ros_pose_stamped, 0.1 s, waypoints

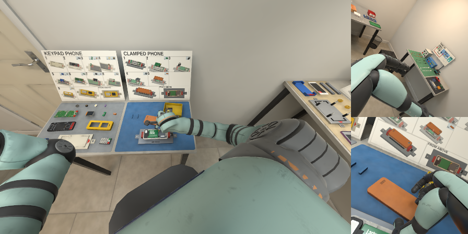R 430 -140 904, 24 33 -91, 81 -59 0, 36, tips 13 6 94, 13 72 95, 5 37 62. L 354 490 1366, 74 66 -17, 68 -70 21, 81, tips 13 10 103, 18 -89 104, 3 -89 105. Base. Head -31 53. Camera 77 -38 1459, 48 -31 -82, -51 -86 2
right_pose: {position: {x: 0.4295, y: -0.1399, z: 0.9045}, orientation: {x: -0.872, y: -0.444, z: -0.185, w: 0.093}}
right_gripper: {position: 0.0357}
right_thumb: {thumb_x: 0.0129, thumb_y: 0.0061, thumb_z: 0.0940}
right_index: {index_x: 0.0125, index_y: 0.0720, index_z: 0.0951}
right_middle: {middle_x: 0.0053, middle_y: 0.0367, middle_z: 0.0623}
left_pose: {position: {x: 0.3543, y: 0.4905, z: 1.3660}, orientation: {x: -0.681, y: -0.348, z: -0.623, w: 0.163}}
left_gripper: {position: 0.0806}
left_thumb: {thumb_x: 0.0127, thumb_y: 0.0103, thumb_z: 0.1033}
left_index: {index_x: 0.0178, index_y: -0.0890, index_z: 0.1043}
left_middle: {middle_x: 0.0034, middle_y: -0.0895, middle_z: 0.1053}
base: {forward: 0.0000, left: 0.0000, turn_left: 0.000}
head: {pan: -0.538, tilt: 0.924}

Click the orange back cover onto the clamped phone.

right_pose: {position: {x: 0.4675, y: -0.1413, z: 0.8927}, orientation: {x: -0.875, y: -0.439, z: -0.184, w: 0.089}}
right_gripper: {position: 0.0349}
right_thumb: {thumb_x: 0.0137, thumb_y: 0.0068, thumb_z: 0.0947}
right_index: {index_x: 0.0134, index_y: 0.0718, index_z: 0.0951}
right_middle: {middle_x: 0.0054, middle_y: 0.0367, middle_z: 0.0624}
left_pose: {position: {x: 0.3539, y: 0.4909, z: 1.3660}, orientation: {x: -0.680, y: -0.349, z: -0.625, w: 0.161}}
head: {pan: -0.534, tilt: 0.923}
